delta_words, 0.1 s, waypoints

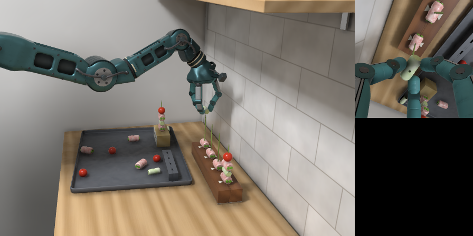R 91 400 1177, 9 100 2, -98 9 -18, 22, tips 0 -21 153, 16 9 152, -16 9 152. Base. Camera 587, 0 35 94, 100 -1 0

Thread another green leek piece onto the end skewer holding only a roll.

R right 2 down 2 tipaway 0 close 14t500507497i498496499m501496499 B500500500
